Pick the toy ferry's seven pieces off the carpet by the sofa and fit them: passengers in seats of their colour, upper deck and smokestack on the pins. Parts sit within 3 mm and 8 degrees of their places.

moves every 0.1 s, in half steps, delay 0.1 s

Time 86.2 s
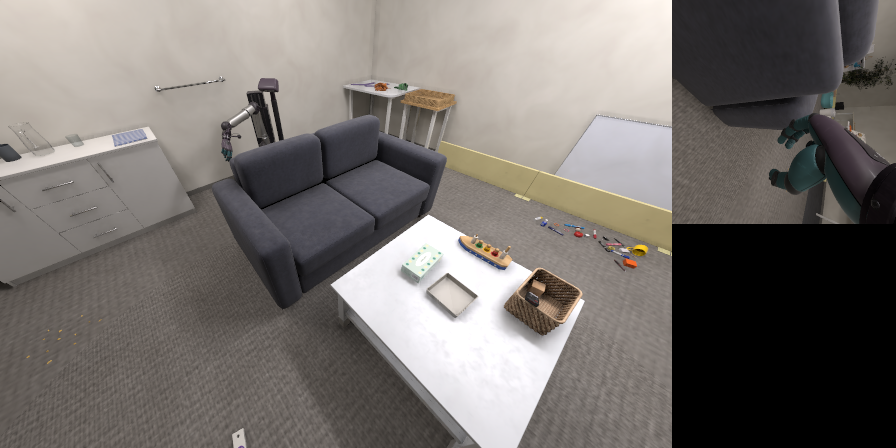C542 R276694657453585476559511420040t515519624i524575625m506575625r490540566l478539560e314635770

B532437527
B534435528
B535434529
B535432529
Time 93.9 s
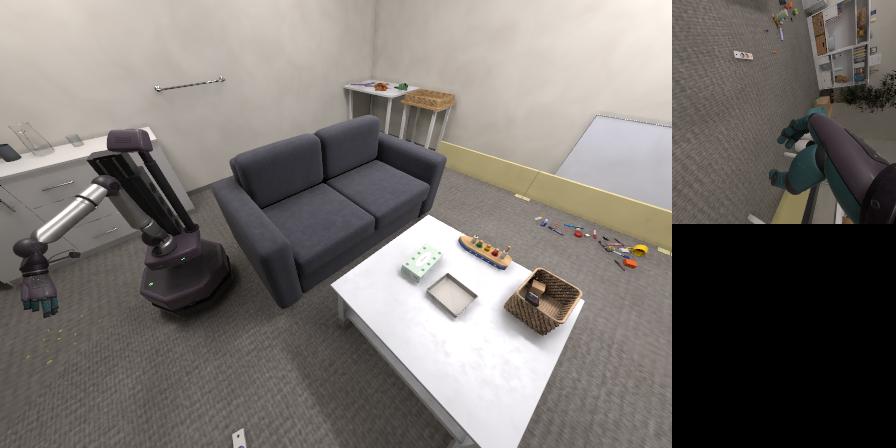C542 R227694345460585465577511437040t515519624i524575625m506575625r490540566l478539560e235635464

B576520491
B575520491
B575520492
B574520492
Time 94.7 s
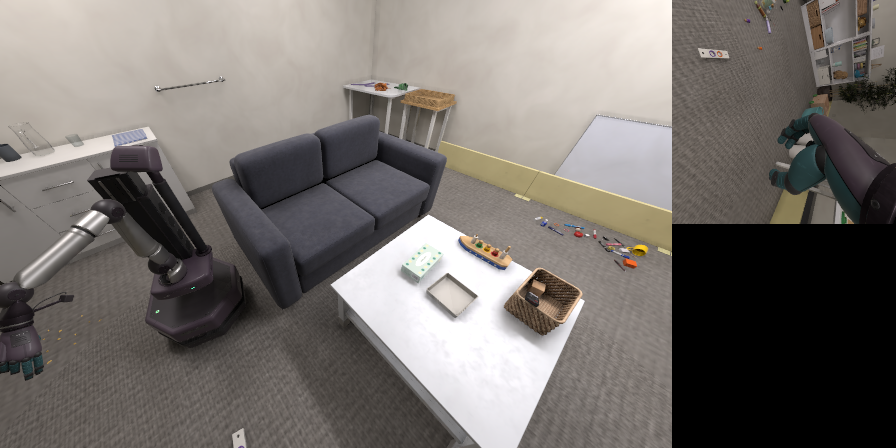C542 R258694300459585467574511434040t515519624i524575625m506575625r490540566l478539560e270635422

B561517493
B558515493
B554514494
B550513494
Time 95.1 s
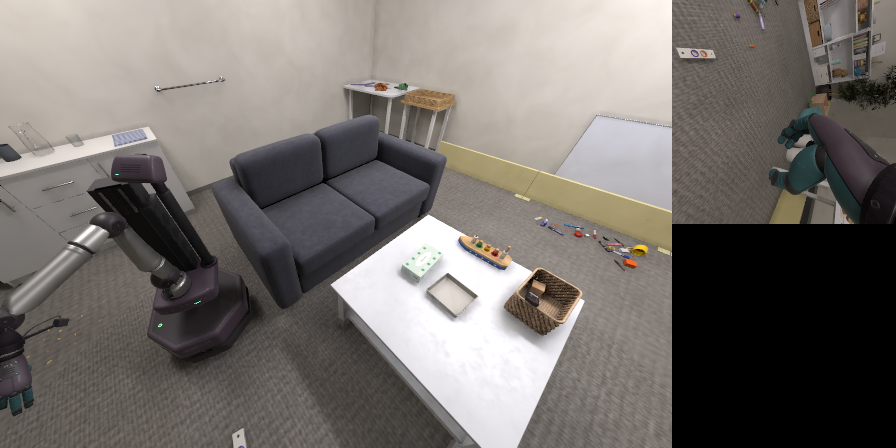C542 R271694280458585468573511432040t515519624i524575625m506575625r490540566l478539560e286635401

B545512495
B541511495
B536510496
B531508496
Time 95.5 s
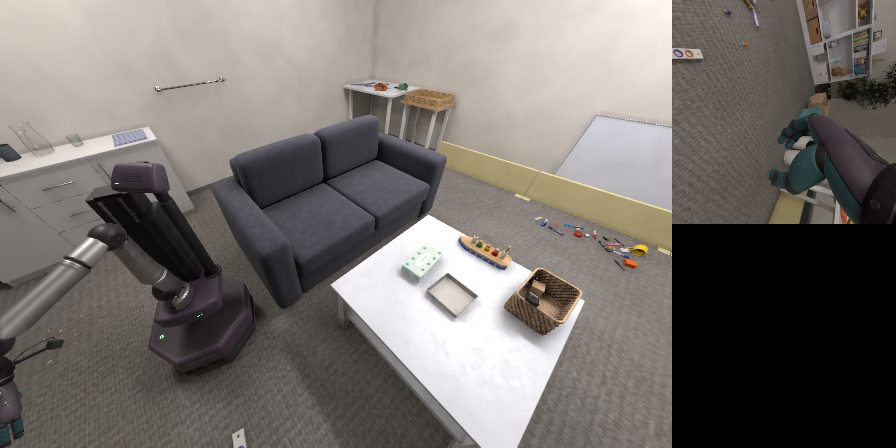C542 R281694264457585469572511431040t515519624i524575625m506575625r490540566l478539560e300635382

B525507497
B519505498
B514504499
B509502499
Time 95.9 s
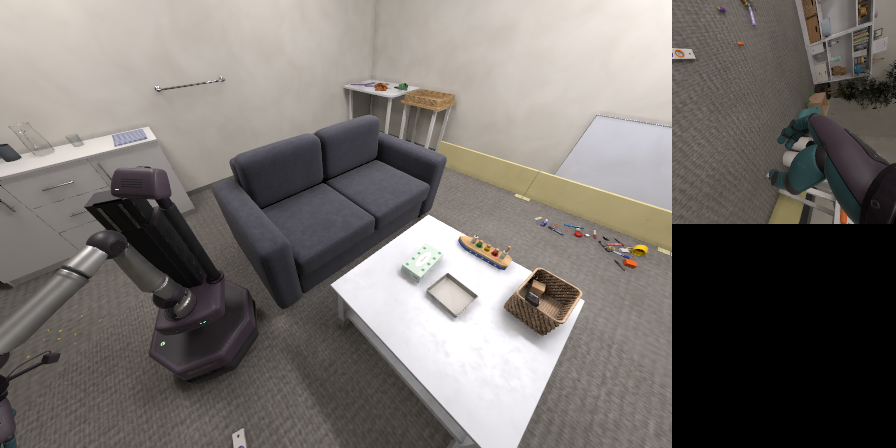C542 R286694258457585469571511431040t515519624i524575625m506575625r490540566l478539560e304635376

hold
hold
hold
hold
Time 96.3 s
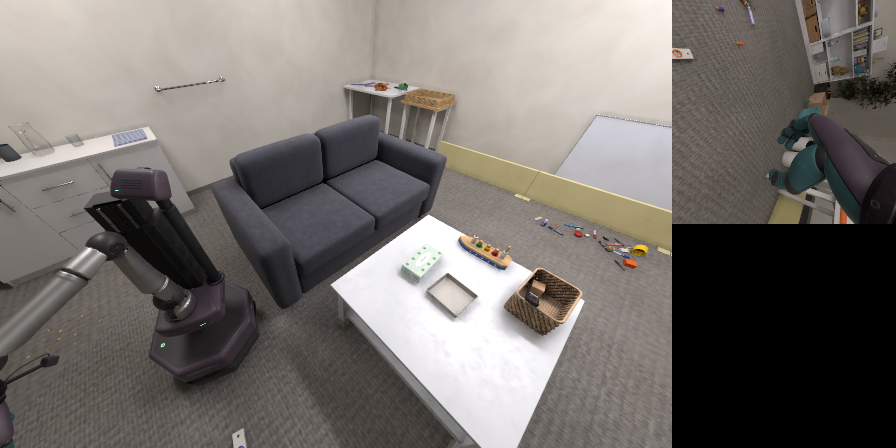C542 R286694256457585469571511430040t515519624i524575625m506575625r490540566l478539560e306635374

R504504500500498500500t500499500i500501500m500501500
R528524501500488498500t500487500i500513500m500513500
R556552499500476498500t500484500i500516500m500515500
R580576500498466496500t500487500
R592592502498460496500
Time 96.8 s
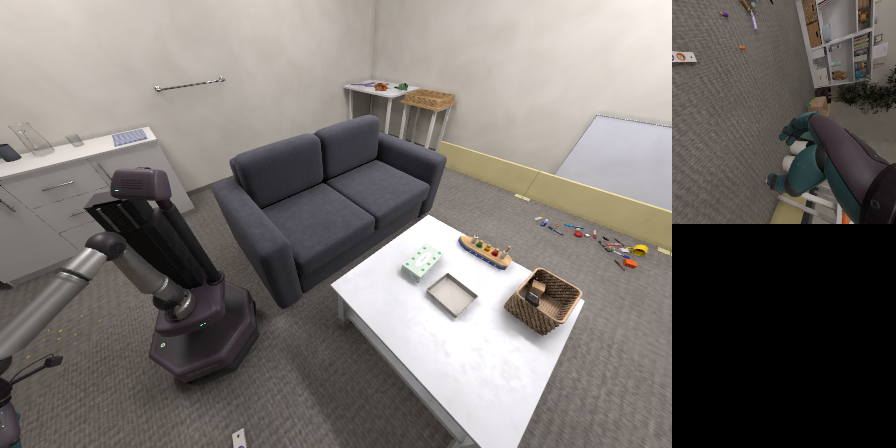C542 R291699256460585466576510436066t515507624i524588626m506587625r490540566l478539560e305635373

R596602504498458496500i500501500m500502500
R596606504498458496500
R594608504498460496500
R592610506500462494500
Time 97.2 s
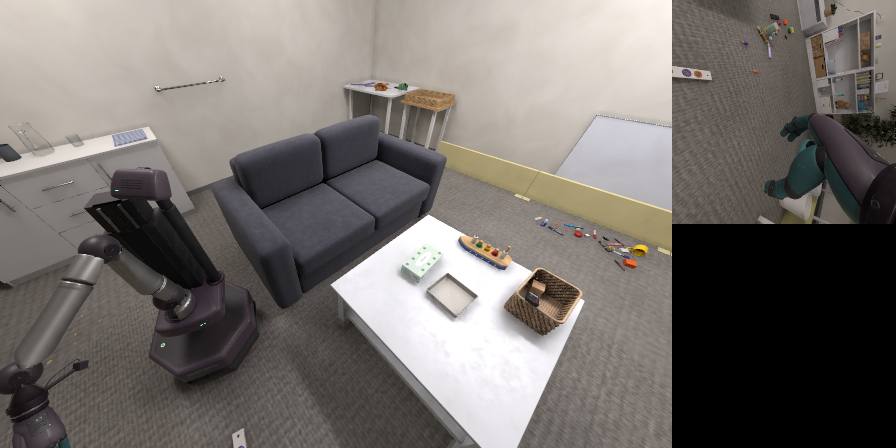C542 R306714256470586458588508453072t515503624i524590625m506590625r490540566l478539560e301635370

R588614508500464496500
R586616508500464496500
R582618510500464496500
R582618510500466496500
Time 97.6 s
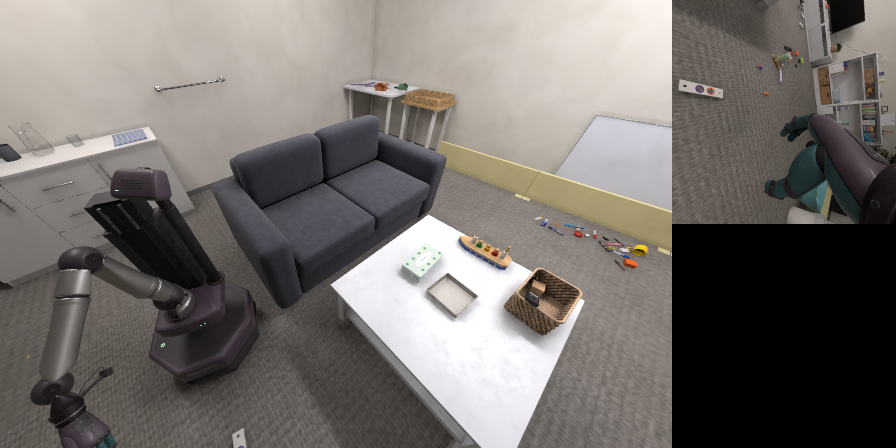C542 R321732257481586453596506473072t515503624i524590626m506590625r490540566l478539560e291639359

R578620510500468496500
R578622510500468496500
R574624510498470496500
R572624510498470496500
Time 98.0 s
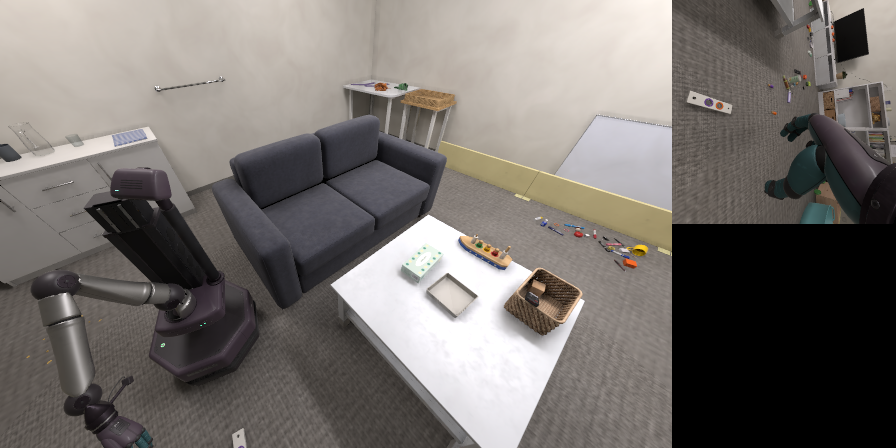C542 R334753258492587451600505492072t515503624i524590626m506590625r490540566l478539560e279648342

R570626510500474498500
R568626508500474498500
R566628507500476498500
R564628509500476498500
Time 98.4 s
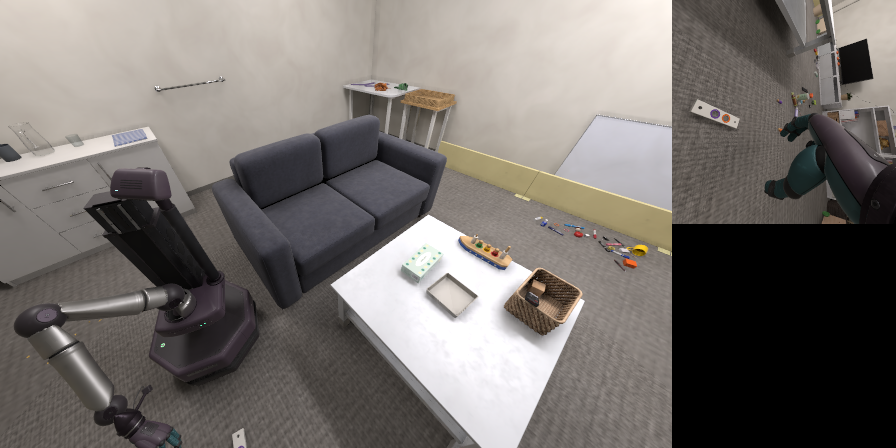C542 R347774259501587450600503508072t515503624i524590626m506590625r490540566l478539560e272665323

R564628509500476498500
R564628511500476498500
R562630511500476498500
R562630511500478498500
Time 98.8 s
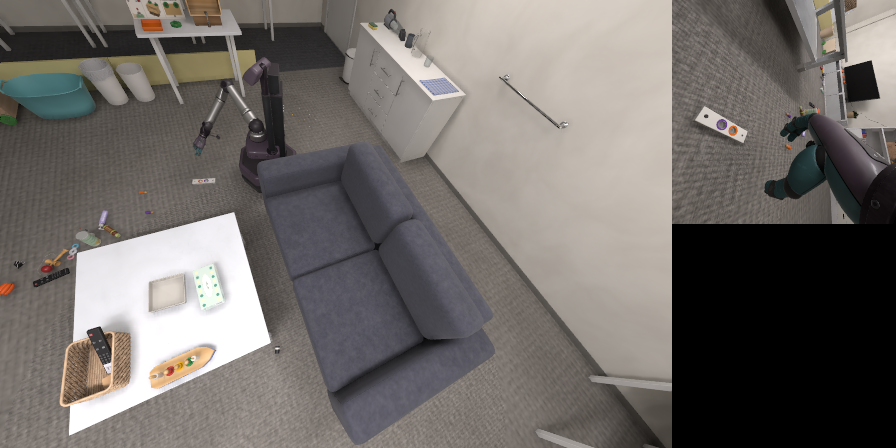C560 R261892615450587503497502400072t515503624i524590626m506590625r490540566l478539560e325786687

R497630435498478500500
R497630435498478500500
R499630436498478500500
R498630439498478500500
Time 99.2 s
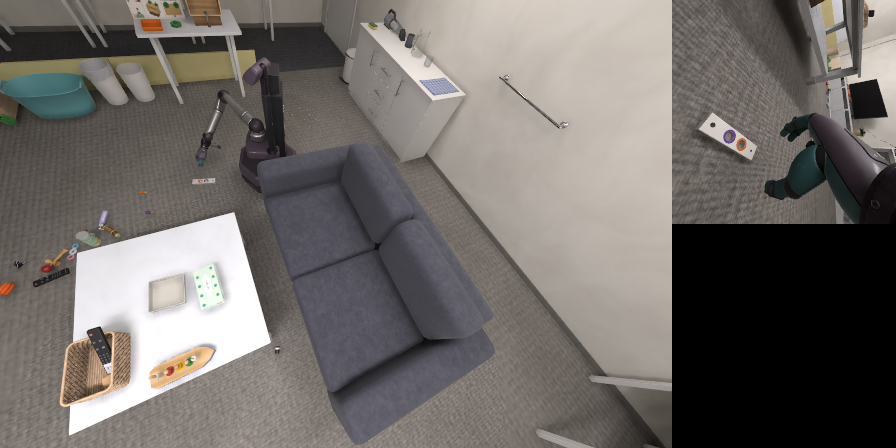C560 R260914604451587496510501401072t515503624i524590626m506590625r490540566l478539560e316808683

R495630444498480500500e465626449
R491628453498484500500
R486612468
R484590483
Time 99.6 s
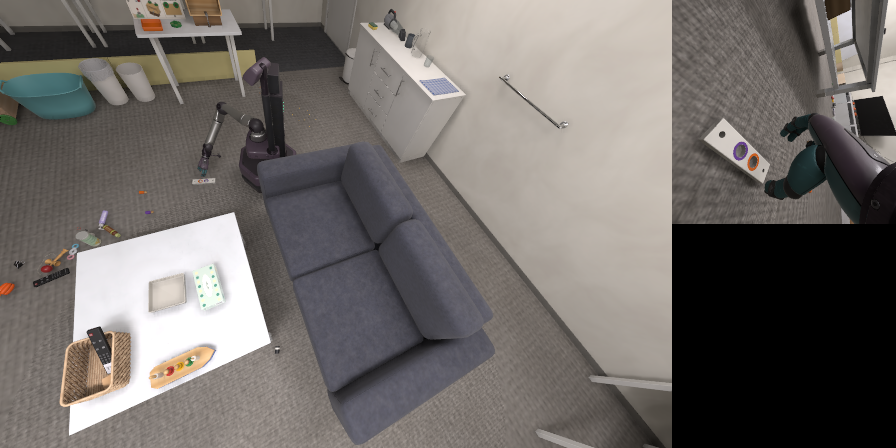C560 R259935595452587489521500402072t515503624i524590626m506590625r490540566l478539560e311828675

R486556493
hold
hold
hold
